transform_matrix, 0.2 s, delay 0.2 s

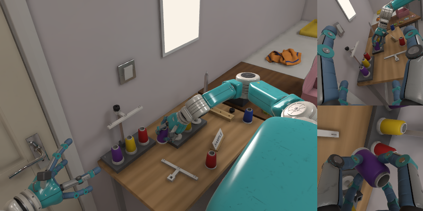R 497 -157 129, 62 16 -77, 70 -57 44, 38, tips 0 -25 123, 26 0 122, 0 27 123, -25 0 122. L 462 245 325, 5 -99 -11, -94 -9 33, 126, tips 0 73 123, 73 0 123, 0 -73 123, -73 0 123. Base. Camera 5 450 821, 53 -62 -58, -79 -61 -5
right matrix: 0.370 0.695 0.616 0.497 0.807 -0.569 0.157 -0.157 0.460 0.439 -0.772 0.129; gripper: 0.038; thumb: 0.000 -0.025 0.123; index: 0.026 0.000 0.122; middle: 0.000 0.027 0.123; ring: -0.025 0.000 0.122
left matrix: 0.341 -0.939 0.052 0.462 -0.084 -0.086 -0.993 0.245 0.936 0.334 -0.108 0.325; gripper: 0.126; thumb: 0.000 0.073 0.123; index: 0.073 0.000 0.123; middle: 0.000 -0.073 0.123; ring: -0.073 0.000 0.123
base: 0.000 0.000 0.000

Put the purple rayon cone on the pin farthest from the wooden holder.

right matrix: 0.578 0.568 0.586 0.506 0.704 -0.710 -0.007 -0.246 0.413 0.417 -0.810 0.152; gripper: 0.023; thumb: 0.000 -0.019 0.120; index: 0.016 0.001 0.119; middle: 0.002 0.014 0.118; ring: -0.016 0.001 0.119
left matrix: 0.340 -0.939 0.053 0.462 -0.085 -0.086 -0.993 0.245 0.937 0.333 -0.109 0.325
